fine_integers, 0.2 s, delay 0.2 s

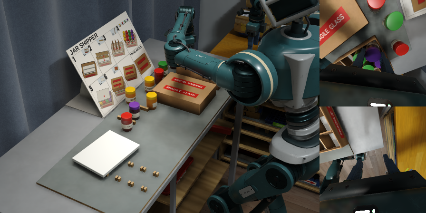R 383 -290 125, 0 0 -100, 26 -96 0, 60. L 540 -12 105, 0 -1 -100, 87 -49 0, 41. Base. Camera -685 1322 1120, 59 -57 -58, -70 -72 0
38335,-28982,12500,31111,4194,5,6015,54028,-1234,10534,27078,15850,-53,4101,0,0,0

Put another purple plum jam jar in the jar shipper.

38324,-28978,12506,31111,4195,7,6015,54031,-1229,8336,27070,15842,-44,5645,-6,0,0
